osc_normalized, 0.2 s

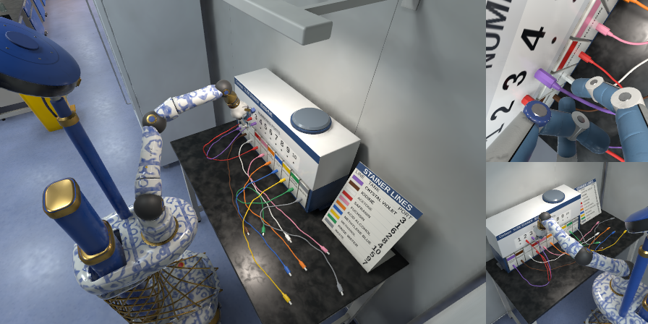R 629 233 1075, 45 -2 -89, -89 2 -45, 21, tips 0 28 102, 12 7 146, -12 7 147. Base. Camera 114 -739 1892, 31 64 -70, 88 -47 -3

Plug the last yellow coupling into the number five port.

[-0.105, -0.226, 0.019, -0.040, -0.008, -0.092, 0.70, 0.000, 0.000, 0.000, 0.000, 0.000, 0.000, 0.000, 0.000, 0.000, 0.000, 0.000, 0.000]
